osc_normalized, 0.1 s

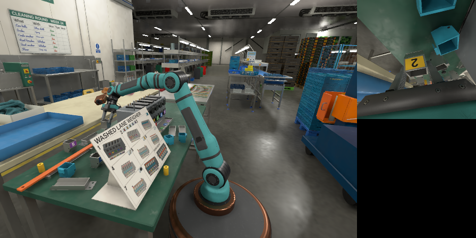R 530 664 85, -50 29 -82, -50 -86 0, 49. Base. Camera -708 437 531, 91 -23 -34, -24 -97 2

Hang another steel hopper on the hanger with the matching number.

[-0.019, -0.066, 0.135, -0.001, 0.000, -0.074, 0.29, 0.000, 0.000, 0.000]
